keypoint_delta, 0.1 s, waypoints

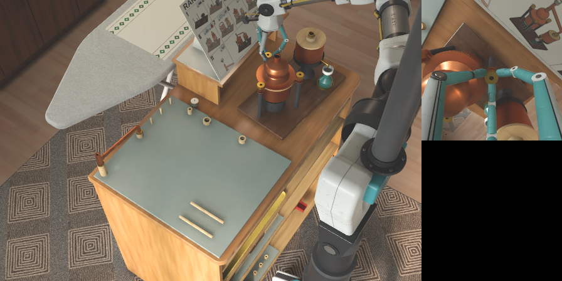R 140 1431 1375, 0 100 0, 46 0 89, 18, tips 0 -16 197, 13 8 198, -13 8 198. Base. Camera 1615, -3 81 58, 100 4 0

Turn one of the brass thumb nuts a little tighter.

R499499499503501517499501485t500518494i473484488m526483488 B500500500
